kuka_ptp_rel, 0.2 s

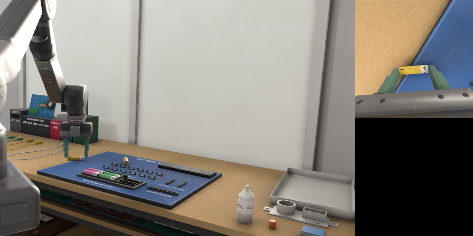R joints -54 63 72 0 45 -5, 460 431 36, 0 0 -100, 85 -52 0, 62. Torso joints 529. Base. Camera -28 -804 368, 61 78 -14, 79 -61 5

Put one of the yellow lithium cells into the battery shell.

PTP_REL {A1 -0.01, A2 -0.04, A3 0.07, A4 0.00, A5 -0.03, A6 0.01}
GRIP(54.3)
